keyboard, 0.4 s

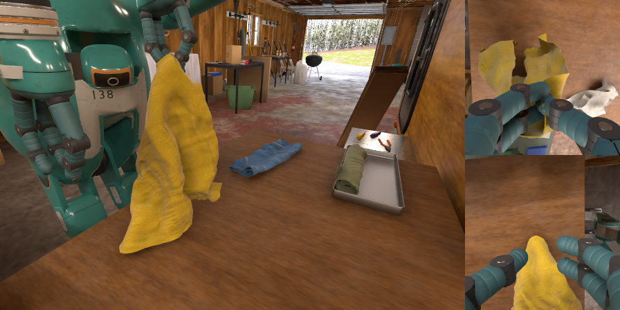R -214 149 288, -1 100 0, -84 -1 54, 26, tips 0 -22 146, 12 21 147, -12 21 147. L -95 40 457, 21 96 -18, 89 -27 -38, 0, tips 0 2 144, 12 -2 147, -12 -3 146. Base. Camera 1138, 1 41 91, 100 -3 0

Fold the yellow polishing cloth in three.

R> x1 L> a5 r40 w2 k5 q11 j3
